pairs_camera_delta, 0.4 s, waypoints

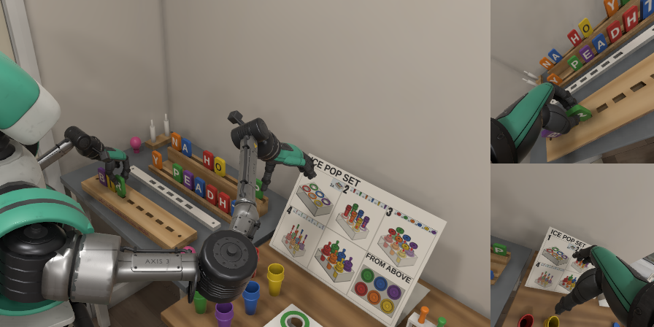R 97 37 1211, 2 74 67, 86 -35 36, 96, tips 15 -12 123, 21 106 124, 4 106 125, -13 107 122, -28 104 102. L -405 52 1562, -3 83 56, -67 40 -63, 7, tips 15 -35 124, 24 -57 125, 6 -58 125, -10 -42 56, -22 -42 51. Base. Camera 993, 2 -84 -54

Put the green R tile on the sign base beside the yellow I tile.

R: position x=+0 y=+0 z=+0 | L: position x=+0 y=+6 z=+5 grip=-7 thumb thumb_x=+2 thumb_y=-15 thumb_z=-5 index index_x=-1 index_y=+7 index_z=-3 middle middle_x=+0 middle_y=+7 middle_z=-3 ring ring_x=+0 ring_y=+0 ring_z=+0 little little_x=+0 little_y=+0 little_z=+0 | base forward=+0 left=+0 turn_left=+0.0
